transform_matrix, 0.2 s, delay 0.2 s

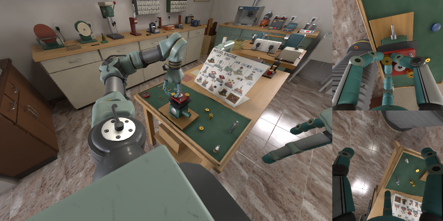R 384 -3 292, 0 0 -100, 0 100 0, 142, tips 0 -82 147, 71 41 147, -71 41 147. L 367 482 170, 0 0 -100, 86 51 0, 18, tips 0 16 146, 16 -9 146, -16 -7 146. Base. Head 59 45. Camera 69 72 539, 37 61 -71, 85 -52 0
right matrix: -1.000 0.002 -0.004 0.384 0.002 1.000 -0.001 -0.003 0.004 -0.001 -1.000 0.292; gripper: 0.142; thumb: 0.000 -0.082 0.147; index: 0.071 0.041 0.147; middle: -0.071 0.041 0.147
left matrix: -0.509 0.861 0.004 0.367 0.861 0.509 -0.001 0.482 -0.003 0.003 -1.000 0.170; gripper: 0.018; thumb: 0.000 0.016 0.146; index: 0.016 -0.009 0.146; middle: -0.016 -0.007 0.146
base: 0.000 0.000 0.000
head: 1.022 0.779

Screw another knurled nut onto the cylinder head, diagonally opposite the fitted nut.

right matrix: -1.000 0.002 -0.003 0.383 0.002 1.000 -0.001 -0.003 0.003 -0.001 -1.000 0.292
left matrix: 0.456 0.890 0.005 0.365 0.890 -0.456 -0.002 0.481 0.001 0.005 -1.000 0.170; gripper: 0.004; thumb: 0.000 0.007 0.142; index: 0.005 -0.002 0.140; middle: 0.001 -0.004 0.139
